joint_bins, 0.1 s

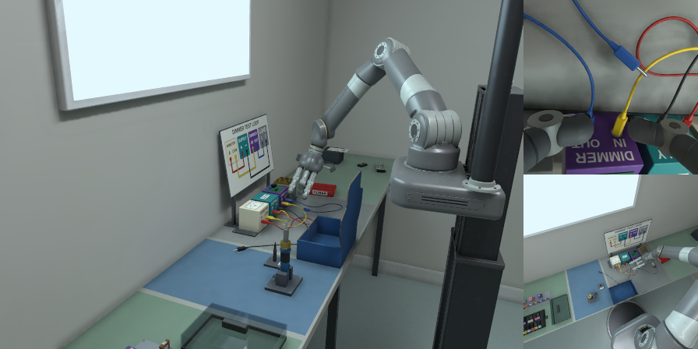R joints 65 54 27 99 -13 35 -148, 527 -326 891, 24 22 -94, -10 97 21, 28, tips 0 -27 157, 30 124 157, 0 25 160, -30 123 159. Torso joints 870. Base. Camera 135 1336 1506, 31 -90 -30, -94 -33 2

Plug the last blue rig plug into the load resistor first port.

138 131 136 132 125 121 116 47 128 128 128 128 128 128 128 128 128 128 128 128 128 128 128 128
